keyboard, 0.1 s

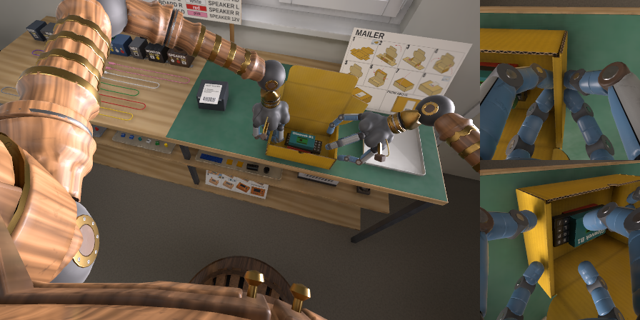R 346 685 480, -60 78 17, -34 -44 83, 79, tips 0 -50 179, 49 0 179, 0 49 179, -48 3 178. L 116 712 539, 11 99 2, -86 11 -49, 13, tips 0 17 176, 17 0 176, 1 -16 176, -16 1 176. Base. Camera 1538, 0 86 52, 100 0 0

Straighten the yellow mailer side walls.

R> d22 r4 s3 j2 x1 ring -2 -2 1 L> x13 index 0 1 -1 ring 0 -1 -1
